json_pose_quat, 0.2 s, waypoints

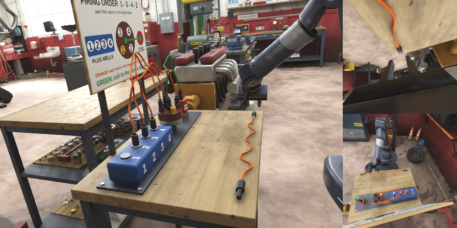R 355 -343 877, -14 -70 -70, 98 -19 0, 34. Camera 488 740 1221, 20 -93 -32, -98 -17 -10
{"arm": {"position": [0.355, -0.343, 0.877], "rotation": [0.245, 0.712, 0.587, -0.297], "gripper": 0.034}}

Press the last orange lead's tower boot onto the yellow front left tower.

{"arm": {"position": [0.354, -0.353, 0.872]}}
